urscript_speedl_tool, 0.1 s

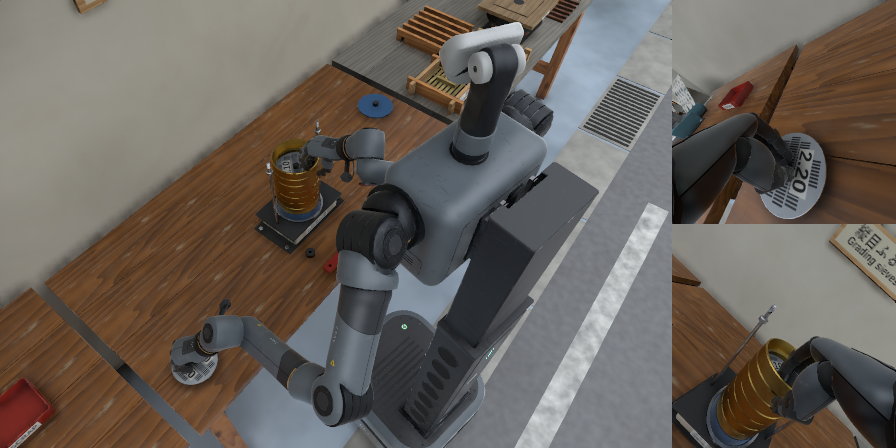R -57 1013 903, -23 96 16, -85 -28 46, 22, tips 17 27 123, 25 66 125, 6 66 124, -14 66 121. L -358 1239 455, 0 100 1, 100 0 7, 8, tips 16 -37 123, 25 -59 125, 6 -63 124, -13 -56 121. Base. Camera 1274, 0 82 58, 100 0 0

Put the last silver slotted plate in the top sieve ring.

speedl(in_tool([0.000, 0.000, 0.000, 0.00, 0.00, 0.00]), a=5) # right
rq_move(195) # right
set_thumb([0.000, 0.000, 0.000]) # right
set_index([0.000, 0.000, 0.000]) # right
set_middle([0.000, 0.000, 0.000]) # right
set_ring([0.000, 0.000, 0.000]) # right
speedl(in_tool([0.001, -0.002, -0.009, 0.00, 0.00, 0.00]), a=5) # left
rq_move(254) # left
set_thumb([0.000, 0.000, 0.000]) # left
set_index([0.000, 0.000, 0.000]) # left
set_middle([0.000, 0.000, 0.000]) # left
set_ring([0.000, 0.000, 0.000]) # left
set_base([0.000, 0.000, 0.00])
